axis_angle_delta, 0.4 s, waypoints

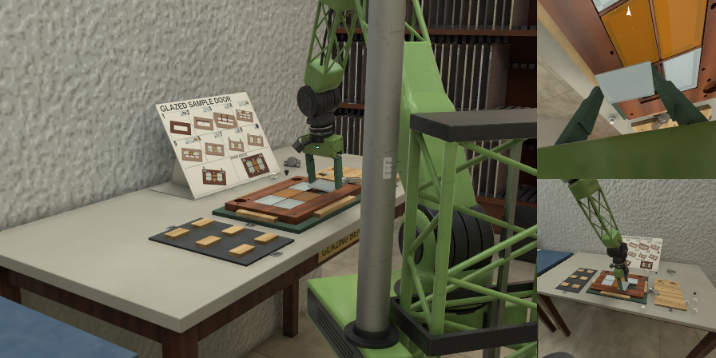R 688 1 53, 8 -13 -99, 85 53 0, 82. Base. Camera -902 597 497, 93 -25 -25, -26 -97 0

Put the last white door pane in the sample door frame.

position: 0.0 0.0 0.0; rotation: 0.86 -0.07 -0.51 0.6; gripper: 7.6
base: -0.4 0.4 -1.2
